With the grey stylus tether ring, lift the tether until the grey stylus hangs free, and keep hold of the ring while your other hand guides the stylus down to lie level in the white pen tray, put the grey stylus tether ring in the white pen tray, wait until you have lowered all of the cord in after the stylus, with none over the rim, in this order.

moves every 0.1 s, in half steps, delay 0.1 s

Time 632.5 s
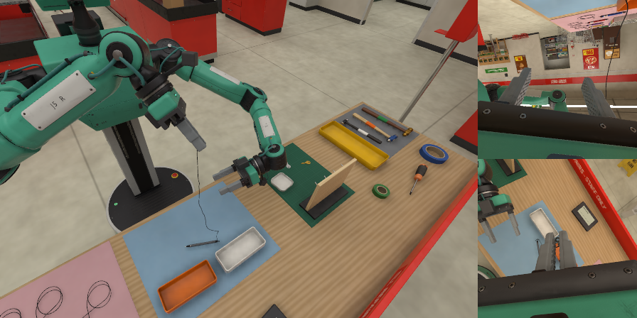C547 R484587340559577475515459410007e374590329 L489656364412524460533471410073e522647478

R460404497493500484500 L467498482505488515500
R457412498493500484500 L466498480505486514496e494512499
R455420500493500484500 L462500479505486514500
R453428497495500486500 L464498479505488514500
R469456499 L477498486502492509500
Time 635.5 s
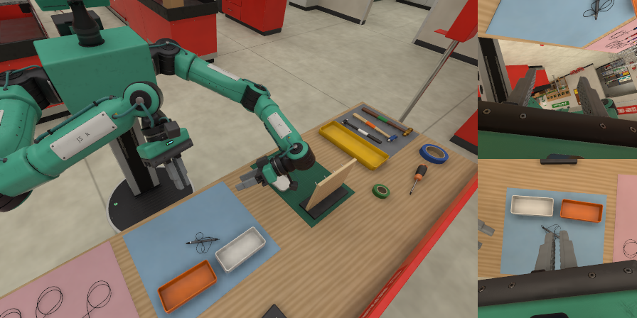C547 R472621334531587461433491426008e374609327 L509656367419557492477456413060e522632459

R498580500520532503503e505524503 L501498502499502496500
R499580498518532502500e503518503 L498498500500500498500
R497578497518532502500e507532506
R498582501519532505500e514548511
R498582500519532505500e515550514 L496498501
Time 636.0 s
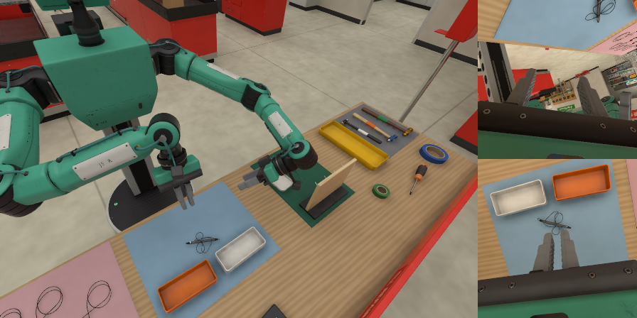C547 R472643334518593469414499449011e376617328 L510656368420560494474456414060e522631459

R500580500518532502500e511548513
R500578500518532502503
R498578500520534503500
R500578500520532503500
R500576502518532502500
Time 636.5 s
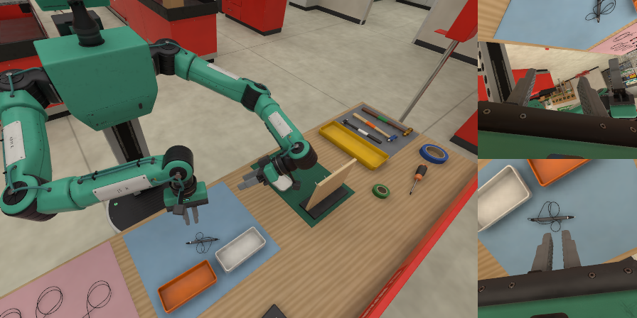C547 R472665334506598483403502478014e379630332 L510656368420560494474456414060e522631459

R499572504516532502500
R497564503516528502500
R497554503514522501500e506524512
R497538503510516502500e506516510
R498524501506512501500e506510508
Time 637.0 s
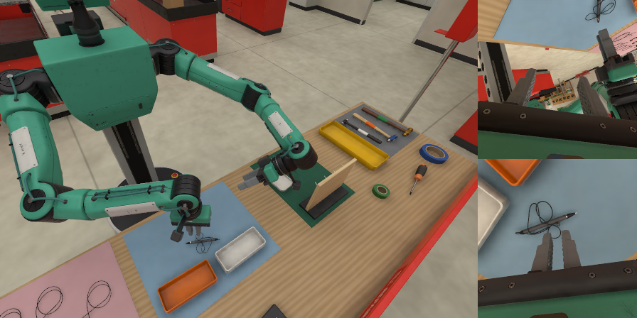C547 R473684334501600497400501505014e380641336 L510656368420560494474456414060e522631459

R498512501e505506505
Re503504505
hold
hold
hold
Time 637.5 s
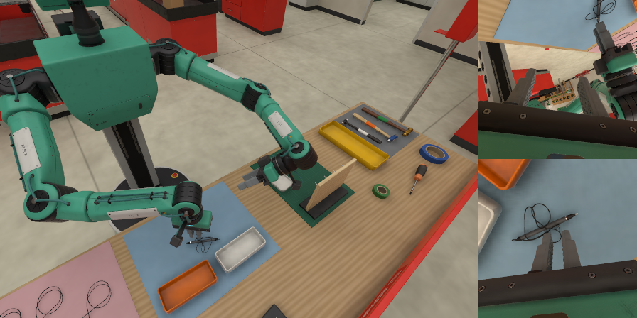C547 R473687335500600500400500510014e380642337 L510656368420560494474456414060e522631459

hold
hold
L494496499
hold
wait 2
R491502504500494500500
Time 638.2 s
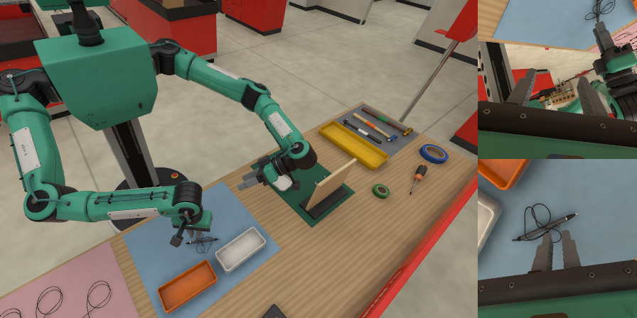C547 R473687335500600500400500510014e380642337 L510656368420560494474456414060e522631459

R484508507500486500500
R475516511500478500500 L496498501
R472522514500472500500
R477524511500478500500
R486520507500486498500
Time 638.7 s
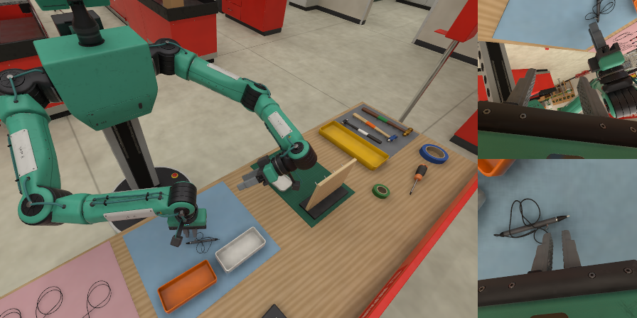C547 R468691337500600500400500493014e376645335 L510656368420560494474456414060e522631459

R497514505
R505508503
R512502501
R514498501
R512498501500500500500
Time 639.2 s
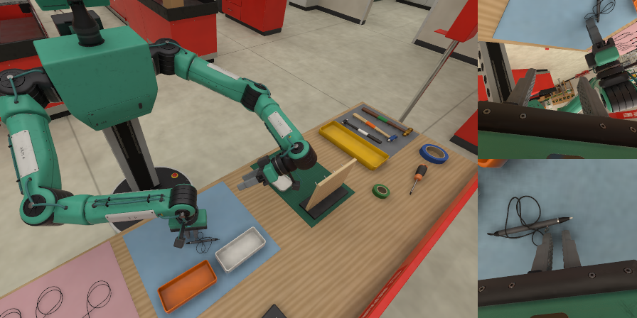C547 R469694338501600500401501489014e376647336 L510656368420560494474456414060e522631459

R509498498
R505498495
R502498492
R500498492
R497498493
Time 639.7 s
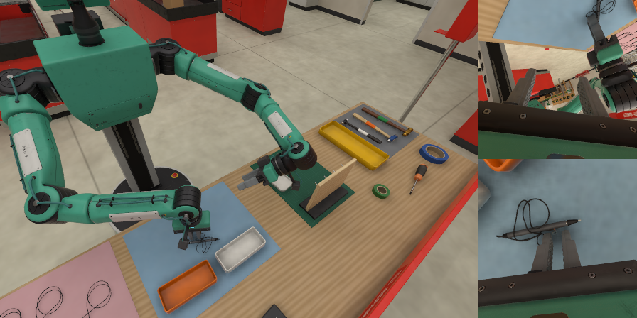C547 R472694336500600500401500489014e378646337 L510656368420560494474456414060e522631459

R497498497500500500500
hold
hold
hold
R498498500
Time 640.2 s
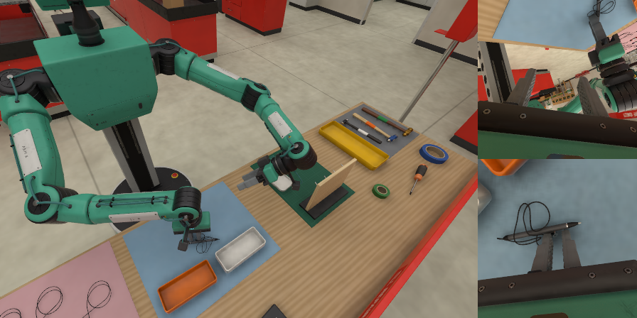C547 R472694336500600500401500488014e378646337 L510656368420560494474456414060e522631459

R498500500
hold
R498502501
hold
R498498500
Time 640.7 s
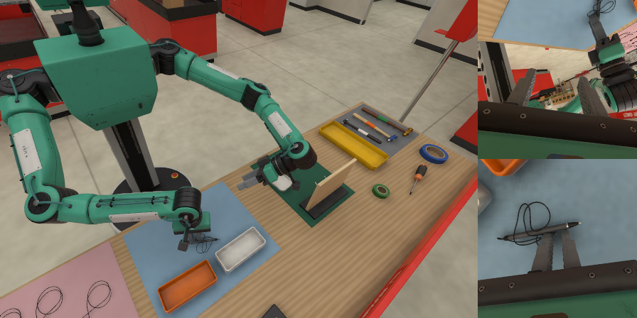C547 R472695336500600500401500489014e379646337 L510656368420560494474456414060e522631459

hold
hold
hold
hold
hold
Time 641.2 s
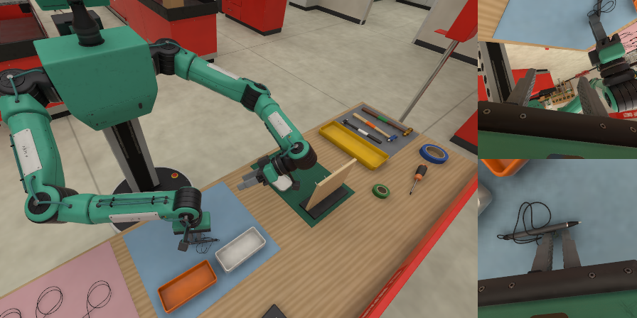C547 R472694335500600500401500488014e379646337 L510656368420560494474456414060e522631459

R498500501
R498500501500500500497
hold
R498500501500500500497
hold
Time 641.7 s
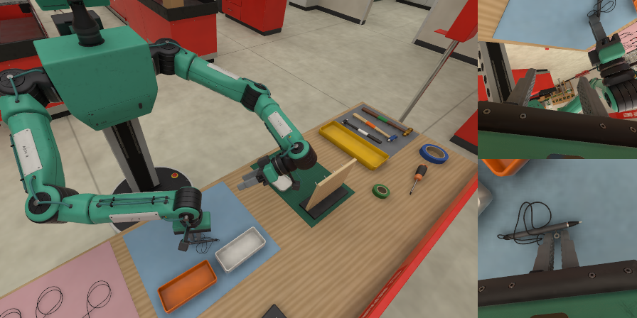C547 R472694336500600500401500488006e379646337 L510656368420560494474456414060e522631459

R496500501500500500497
hold
hold
hold
R495496503
R496494507
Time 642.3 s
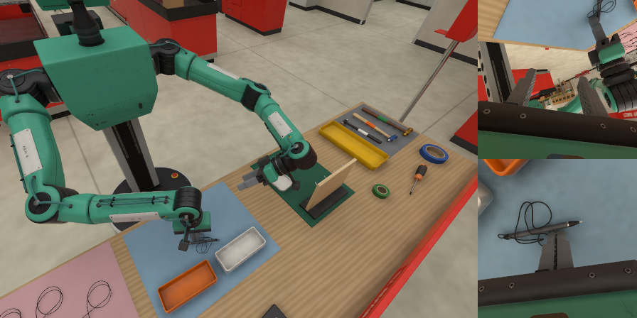C547 R472694336500600500401500489002e379646337 L510656368420560494474456414060e522631459

R494494515
R493494521
R491496522
R491498522
R494502519
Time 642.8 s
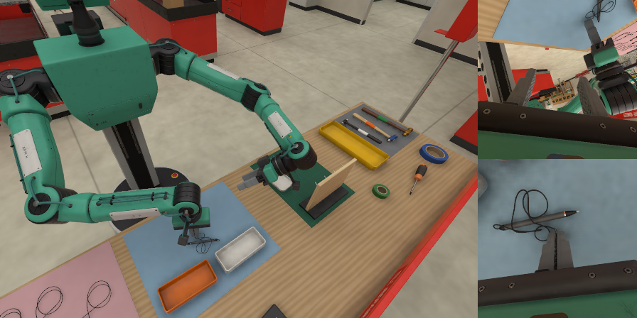C547 R471694339500600500401500489002e378646337 L510656368420560494474456414060e522631459

R496502516
hold
R497498503500500500513
hold
hold
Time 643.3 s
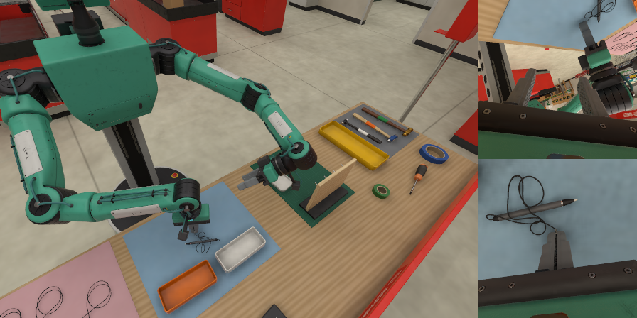C547 R470694343500600500401500489005e378648337 L510656368420560494474456414060e522631459

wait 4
R498500500
R498502500
R498502501
R496502501
R496502501
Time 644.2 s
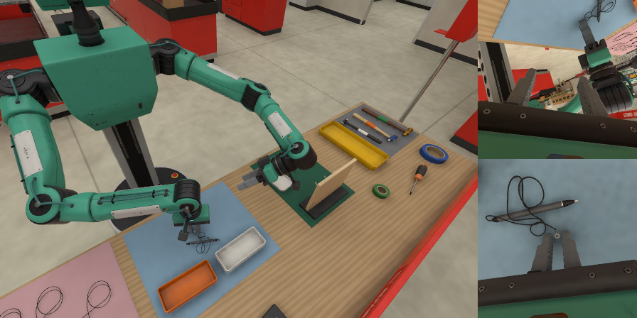C547 R470695342500600500401500489014e378648338 L510656368420560494474456414060e522631459

R498498501
R498500501
hold
R496500499
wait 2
R497502493
R497502487
R498502483
R498502483
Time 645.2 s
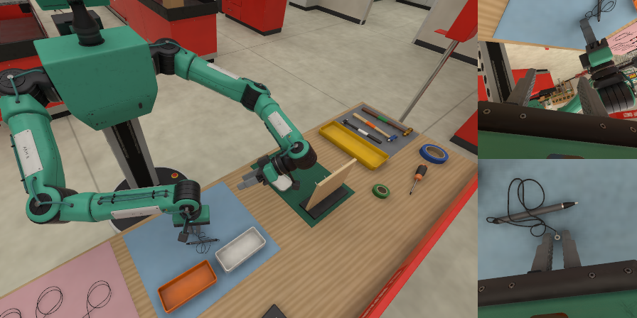C547 R470695341500600500401500489014e378648338 L510656368420560494474456414060e522631459

hold
R497502493
hold
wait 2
R499502494
R498502489
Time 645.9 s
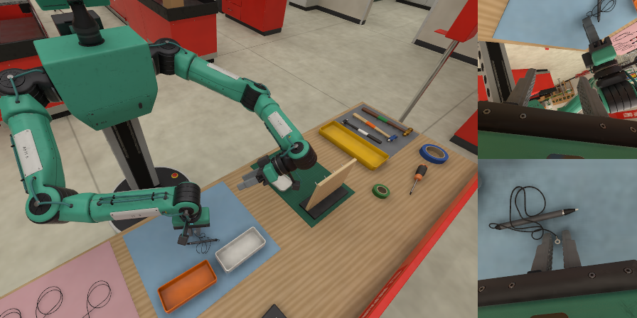C547 R471695340500600500401500489015e378647337 L510656368420560494474456414060e522631458

R499502485
R499502487
R498502491
hold
hold
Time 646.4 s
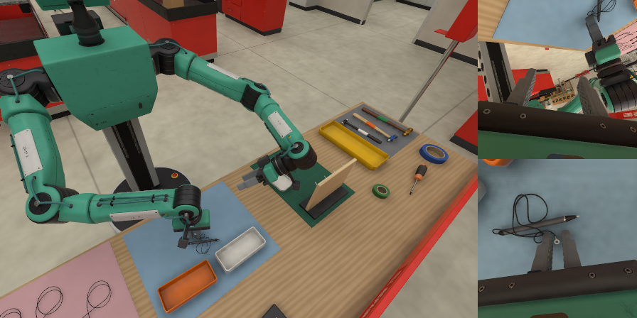C547 R471695338500600500401500489014e378647337 L510656368420560494474456414060e522631458

hold
R498498500508498500500
R499496504518496500500
R501496506520496501500
R498496508518496502500
R499498506
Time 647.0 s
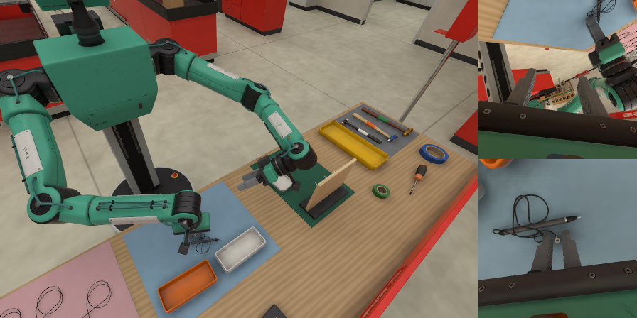C547 R471695338499599510401500487015e379647338 L510656367420560494474456414060e522631458

R499500504504498499500
hold
hold
hold
R499502504500500500496
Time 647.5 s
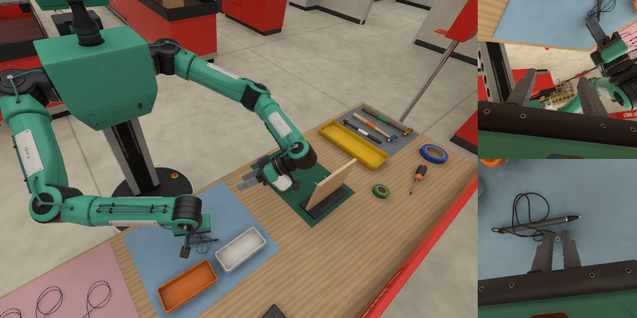C547 R471694338498599515401500485015e380647338 L510656368420560494474456414060e522631459

hold
R499502504500500500497
hold
R501502504500500498497
hold
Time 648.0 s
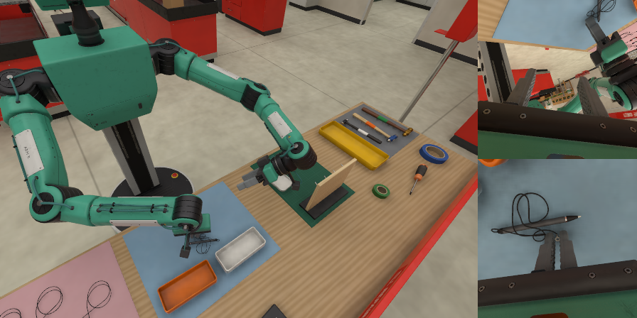C547 R471694338497599515401500485002e380647339 L510656368420560494474456414060e522631459

R497502503500500498497
hold
hold
R498502500500500500505
hold
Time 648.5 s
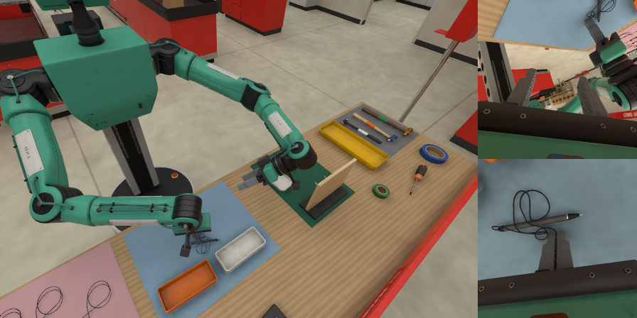C547 R471694339498599515401501485001e380647339 L510656368420560494474456414060e522631459

hold
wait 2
R496494501 L496498501500498500500
R496482501 L492498498501496502500
R498460500 L488498497503494507500
R500442500497500497500 L484496496502494509500
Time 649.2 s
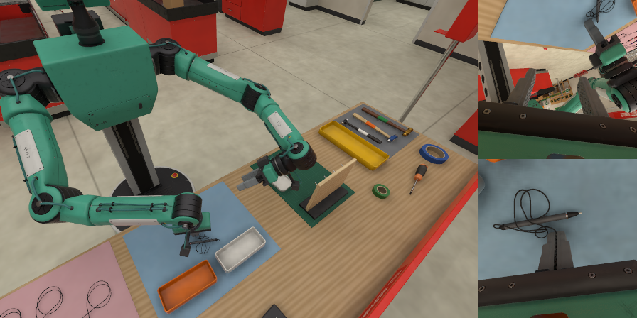C547 R471692339498599515401501485002e380647338 L509656367420559493476457413060e522631459

R502422499494498492500 L482496496504492509500
R507406497492498490500e502456484 L479498495504488511500
R509396496489496487500 L477498493504488511500
R511392496488496483500 L479498493504488511500
R511388496486496482500 L479498493505488514500
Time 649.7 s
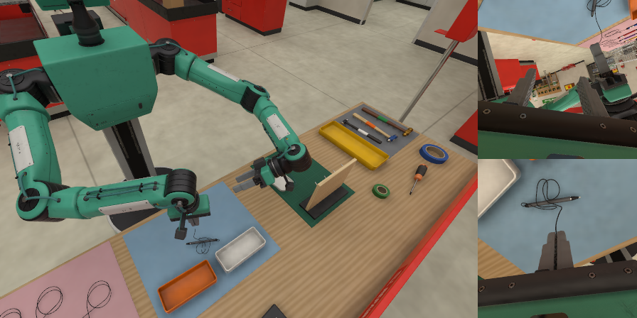C547 R474669338507599508402508483002e380638335 L505656365415551487488457410060e522635461

R512388494484496482500 L479498493505486514500
R514388495484494482500 L479496493504488511500
R513388497486494480500e502446490 L481498494504488511500
R513386497486494480500e504438491 L479498493503488513500
R514386495484496482500 L479496493505488514500
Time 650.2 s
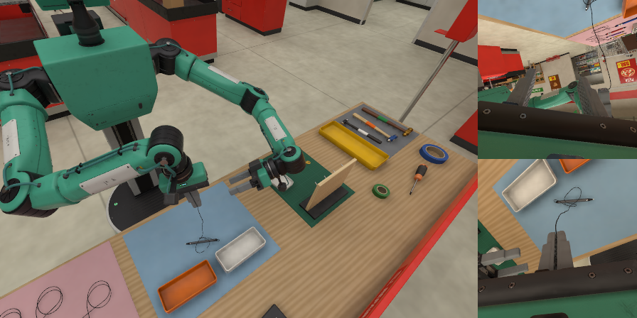C547 R478640337524597495405522476002e380625331 L500656363412542479503460408060e522639464

R514386495484496482500 L479498493506488512500
R513386497486494480500 L479496491504488511500
R511386496486494480500 L479498491504488511500
R511386496484494482500 L479498493503488513500
R511390496484496482500 L481498494503488513500
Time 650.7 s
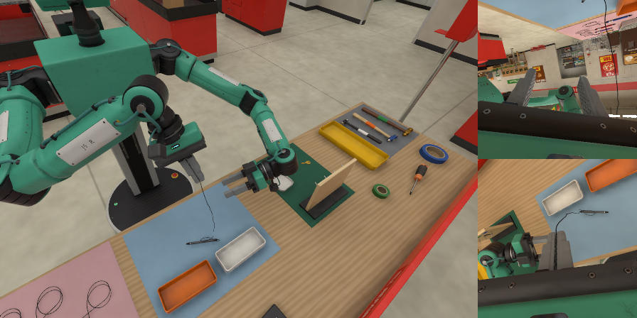C547 R482610335541590484412534468002e381609331 L495656361410533471517465408060e521643467

R509396498486496482500e499444504 L481498494506488512500
R503408497486496482500e494454501 L481496492506488512500
R493422496486496482500 L479498491503488513500
R486438497489496485500 L478500491503488513500
R481446495489496487500 L476498488506488512500
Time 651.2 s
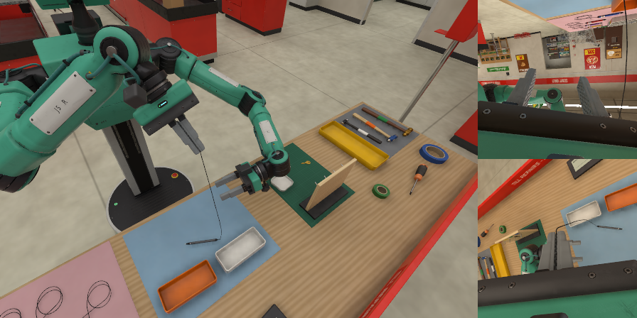C547 R484585334555579475419543460002e381597331 L491656358411523462531471409060e520647470

R474450496489496487500 L473496485504488511500
R468446497489496485500 L469498483504486511500
R462440495489496485500 L466498480504486511500
R458436494491498488500 L464496477503488513500
R454434493491498488500 L464498477505488514500
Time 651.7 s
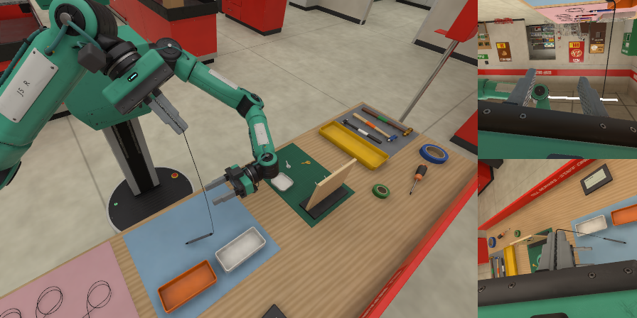C547 R477571333565569469427548452002e374593328 L484656353414516452545479413060e519651472

R454434493490496489500 L464498477506488512500
R452432493492496490500e467474492 L464498477504488511500
R452434493494498492500 L462498477503488513500
R452438493494498492500 L462498477503488513500e492514490
R454440495494498492500 L464496477504488511500e492510490
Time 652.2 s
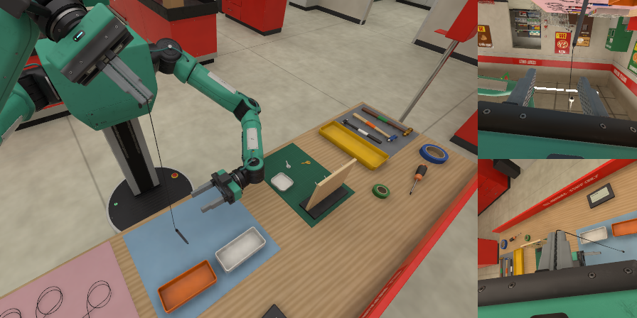C547 R465554331572561466432551447002e366587326 L474656347418507443556488418060e516657471

R454440495496498493500 L467500476506488512500
R454440495495498495500 L466498478506488512500
R458448494495500495500 L468500480504488511500
R466456496495500495500 L473498483502490509500
R476468498 L482498490501494506500
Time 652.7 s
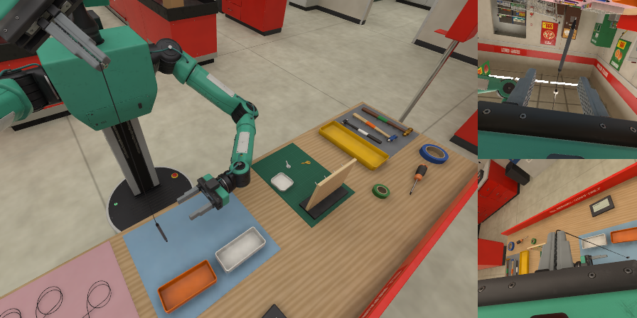C547 R454539329576555464436552444002e359581325 L466656340424501435565498424060e514660469

R484478500499500498500 L489498493501496504500
R492490500 L494500499
R496496501
L498498501
hold
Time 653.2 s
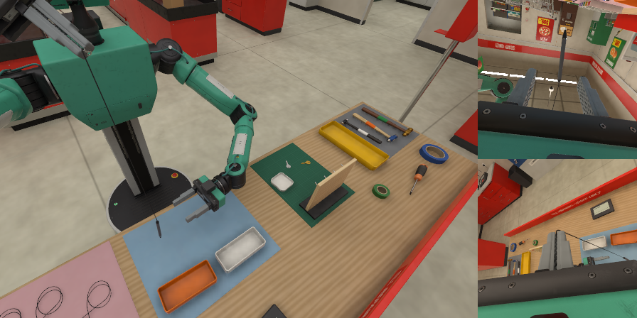C547 R451535328577553464437553443002e357579325 L464656339426500433567500426060e512662468

hold
hold
hold
hold
hold
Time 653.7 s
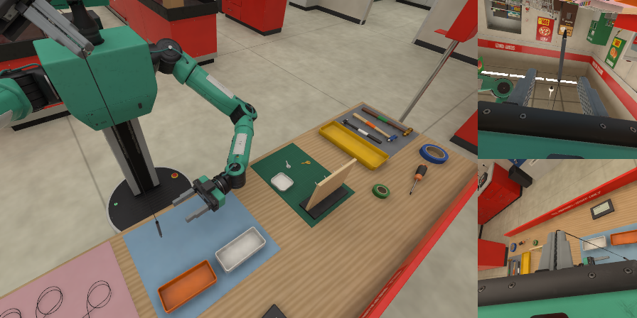C547 R451535328577553464437553443002e357579325 L464656339426500433567500426060e512662468

hold
hold
hold
hold
hold
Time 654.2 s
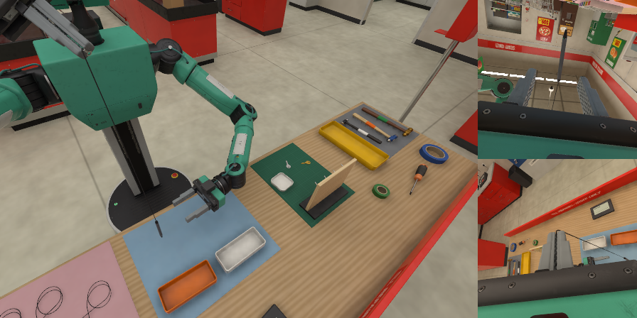C547 R451535328577553464437553443002e357579325 L464656339426500433567500426060e512662468

hold
hold
hold
hold
hold
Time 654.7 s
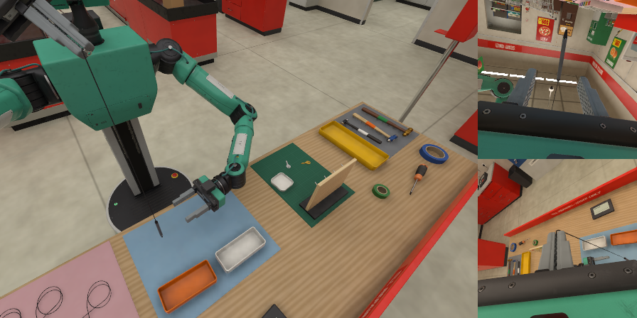C547 R451535328577553464437553443002e357579325 L464656339426500433567500426060e512662468

hold
hold
hold
hold
hold
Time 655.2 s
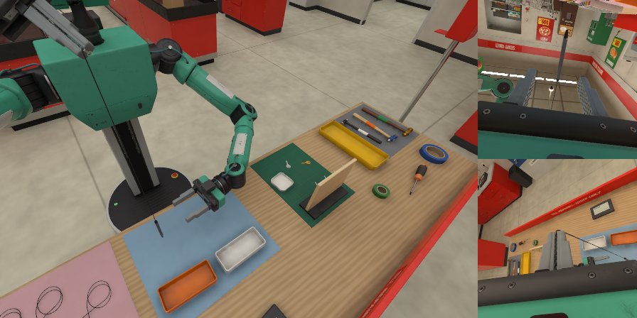C547 R451535328577553464437553443002e357579325 L464656339426500433567500426060e512662468

hold
hold
hold
L490500491500500500496
L478502480
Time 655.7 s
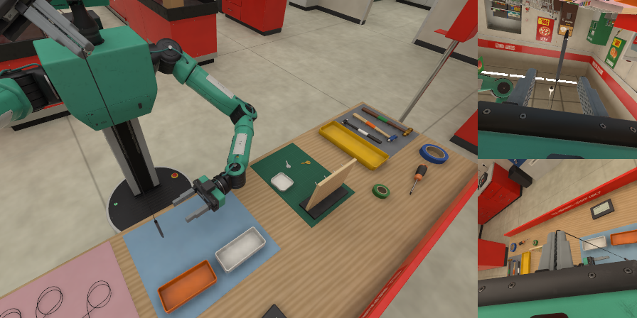C547 R451535328577553464437553443002e357579325 L464656339426500433567500426060e512662468

L463504465
L455504455500500498497
L451502454
L458502459500498500497
L466500471
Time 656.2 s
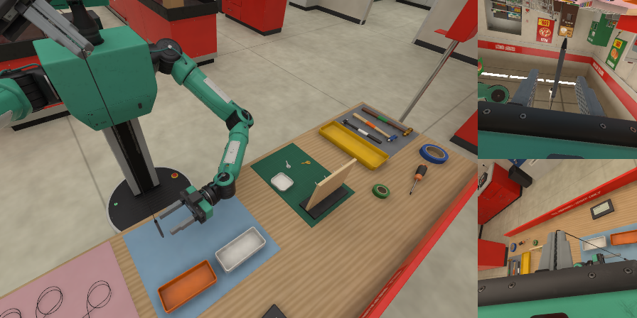C547 R451536328577553464437553443002e357579325 L454657328425500433566500425050e508662458

L475498482500500500497
L487498493
L496498499500500500497
L500498502
L500498502500500500497
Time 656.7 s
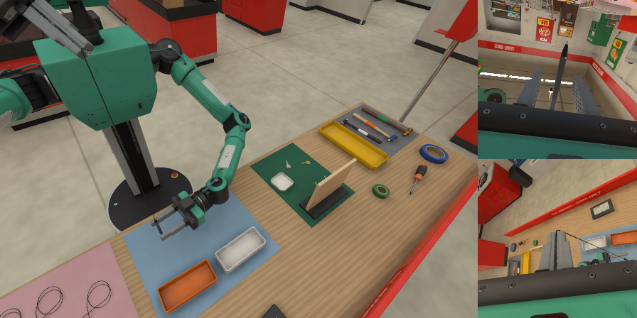C547 R451535328577553464437553443002e357579325 L450658324425500433567500425044e505663453

hold
L498498501500500500497
hold
L498498501500500500497
hold
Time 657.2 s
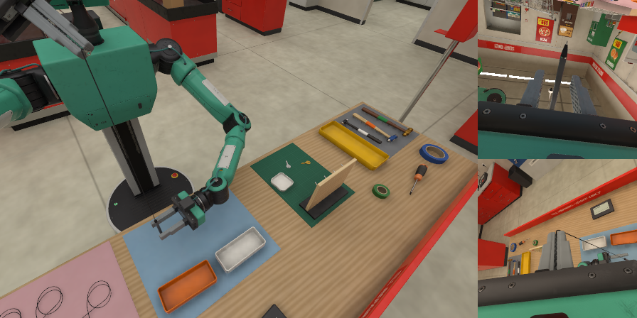C547 R451535328577553464437553443002e357579325 L450658324425500433567500425035e505663452

L500498502500500498497
hold
L500496502498500500497
hold
L500498502500500500497
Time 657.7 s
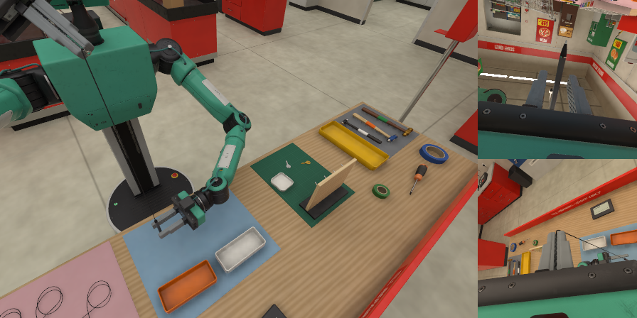C547 R451535328577553464437553443002e357579325 L450658324425500433567500425029e505663452

hold
L500498502500498500497
hold
L498498501500500500497
hold
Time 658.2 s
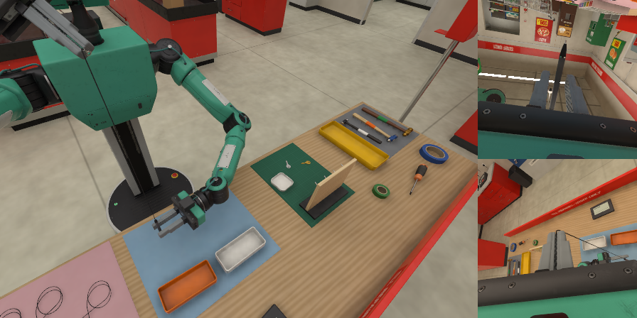C547 R451535328577553464437553443002e357579325 L450658324426500433567500426020e505663453

L498498501500500500497
hold
L499498504500500500497
hold
L500498502500500500497
